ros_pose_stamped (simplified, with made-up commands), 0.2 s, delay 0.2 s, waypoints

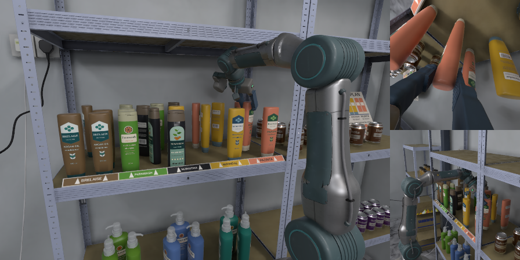R 564 -79 1227, 43 -52 -74, 80 60 4, 38. Base. Camera -295 415 1333, 93 -29 -22, -29 -96 1
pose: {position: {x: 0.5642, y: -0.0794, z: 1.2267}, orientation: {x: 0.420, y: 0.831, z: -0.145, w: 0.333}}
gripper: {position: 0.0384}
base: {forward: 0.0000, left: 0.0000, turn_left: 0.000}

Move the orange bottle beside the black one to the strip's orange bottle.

pose: {position: {x: 0.5678, y: -0.1145, z: 1.2275}, orientation: {x: 0.544, y: 0.756, z: -0.198, w: 0.306}}
gripper: {position: 0.0292}
base: {forward: 0.0000, left: 0.0006, turn_left: 0.000}
